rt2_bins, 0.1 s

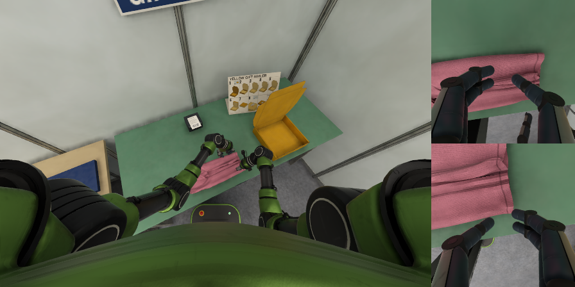R 404 -187 72, 11 0 -99, 34 -94 4, 28, tips 0 -23 146, 12 22 146, -12 22 146. L 498 -70 84, 0 -5 -100, 18 -98 5, 27, tips 0 22 145, 12 -22 146, -12 -22 146. Base. Head 0 62. Camera 98 -1 993, 47 0 -88, 0 -100 0

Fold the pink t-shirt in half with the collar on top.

0 128 129 125 129 129 124 197 128 128 128 128 128 128 128 128 128 130 121 124 129 131 133 199 128 128 128 128 128 128 128 127 128 128 128 128 128 128
